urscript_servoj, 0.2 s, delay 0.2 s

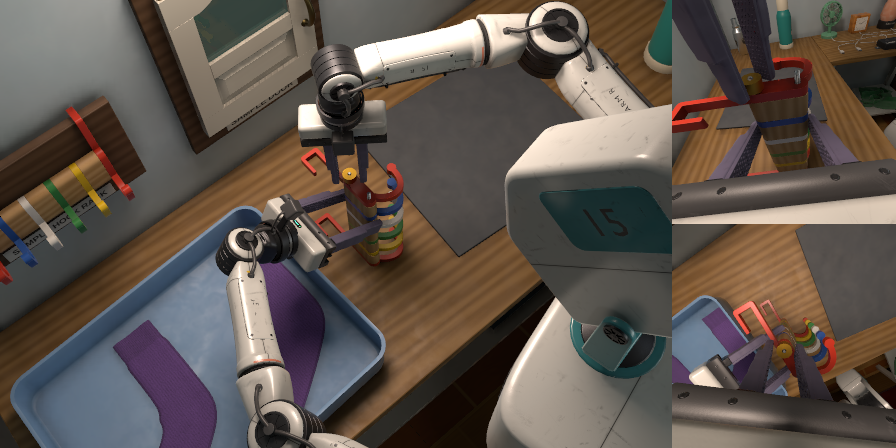R joints 105 22 -98 73 -76 93 103, 542 -126 256, 0 -1 -100, -80 -60 1, 34. L joints 72 11 -79 53 -49 66 -81, 519 -114 170, -24 -83 -50, -96 28 0, 73. Torso joints 399. Base. Camera 98 384 1331, 33 -34 -88, -81 -59 -8
servoj([1.8370, 0.3891, -1.7094, 1.2698, -1.3260, 1.6168, 1.8009]) # right
rq_move(188) # right
servoj([1.2546, 0.1956, -1.3793, 0.9257, -0.8553, 1.1536, -1.4203]) # left
rq_move(110) # left
set_torso([0.399])
set_base([0.000, 0.000, 0.0000])

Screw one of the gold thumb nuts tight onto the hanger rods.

servoj([1.8206, 0.3898, -1.6818, 1.2618, -1.3417, 1.6332, 0.9621]) # right
servoj([1.2565, 0.1945, -1.3811, 0.9247, -0.8576, 1.1548, -1.4179]) # left
rq_move(129) # left
